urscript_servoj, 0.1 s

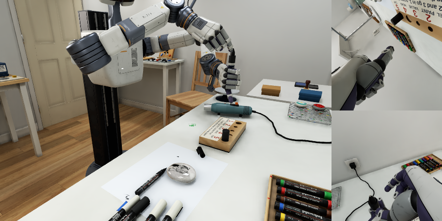R joints 92 35 -66 103 51 -83 113, 648 -79 306, 41 58 -71, 82 -57 0, 23, tips 15 20 124, 15 73 125, 6 43 74, -10 41 66, -21 39 60. L joints 104 19 -119 88 -9 -29 28, 733 -39 178, 100 0 -9, 1 99 15, 0, tips 66 -95 80, 23 -41 59, 6 -39 56, -12 -36 47, -28 -38 59. Torso joints 527. Base. Camera 879 -795 350, -51 78 -35, 84 55 0
servoj([1.6098, 0.6121, -1.1432, 1.7942, 0.8860, -1.4490, 1.9682]) # right
rq_move(194) # right
set_thumb([0.015, 0.020, 0.124]) # right
set_index([0.015, 0.073, 0.125]) # right
set_middle([0.006, 0.043, 0.074]) # right
set_ring([-0.010, 0.041, 0.066]) # right
set_little([-0.021, 0.039, 0.060]) # right
servoj([1.8180, 0.3241, -2.0759, 1.5399, -0.1602, -0.4986, 0.4971]) # left
rq_move(255) # left
set_thumb([0.066, -0.095, 0.080]) # left
set_index([0.023, -0.041, 0.059]) # left
set_middle([0.006, -0.039, 0.056]) # left
set_ring([-0.012, -0.036, 0.047]) # left
set_little([-0.028, -0.038, 0.059]) # left
set_torso([0.527])
set_base([0.000, 0.000, 0.0000])

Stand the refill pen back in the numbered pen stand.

servoj([1.5834, 0.5721, -1.1663, 1.7645, 0.8408, -1.4259, 1.9856]) # right
set_thumb([0.015, 0.020, 0.125]) # right
set_middle([0.006, 0.044, 0.074]) # right
servoj([1.8166, 0.3248, -2.0752, 1.5381, -0.1614, -0.4962, 0.4980]) # left
rq_move(254) # left
set_thumb([0.064, -0.095, 0.080]) # left
set_index([0.023, -0.043, 0.057]) # left
set_middle([0.005, -0.044, 0.053]) # left
set_ring([-0.012, -0.038, 0.046]) # left
set_little([-0.028, -0.040, 0.056]) # left
set_base([0.000, 0.000, 0.0002])
